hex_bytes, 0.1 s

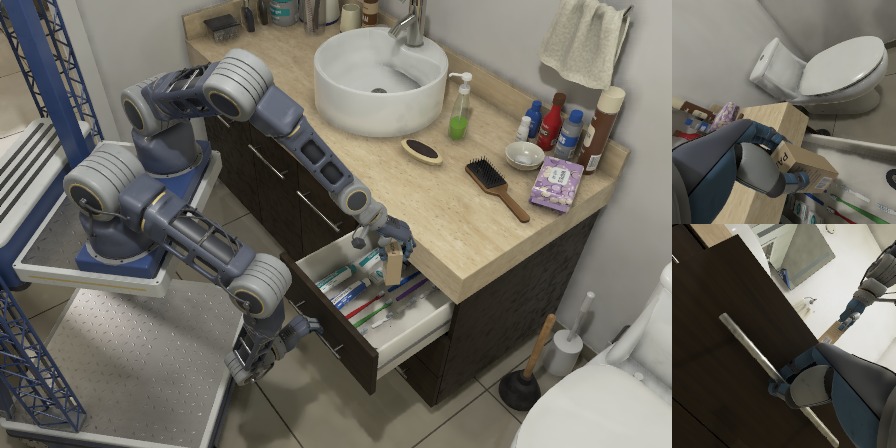R -59 1261 886, 61 64 46, 52 -77 38, 0, tips 13 35 103, 17 41 105, 4 37 103, -11 41 102. L 133 1011 908, 0 100 0, -100 0 -8, 31, tips 13 -15 105, 18 -59 106, 3 -60 105, -11 -59 103. Camera 1325, 0 71 71, 100 0 0

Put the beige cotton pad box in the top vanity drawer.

800801801800800800FFF8027F180D80080080080080080080780180D82F7DF9187FD7FC7EACA0800800800800800800800800800800800800
